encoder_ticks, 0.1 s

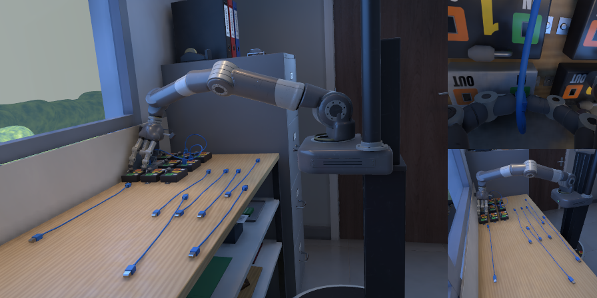R joints -15 66 -53 56 -91 -85 80, 832 -42 37, 20 19 -96, -7 98 18, 9, tips 0 -19 156, 30 95 176, 0 14 160, -30 95 176. Torso joints 710. Base. Camera -11 1330 378, 33 -92 -19, -94 -32 -9
1880,2803,1448,2683,1014,1078,2955,9,0,-19,156,30,95,176,0,14,160,-30,95,176,710,0,0,2048

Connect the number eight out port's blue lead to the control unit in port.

1883,2800,1452,2683,1016,1073,2953,14,0,-22,155,30,95,176,0,17,159,-30,94,176,710,0,0,2048
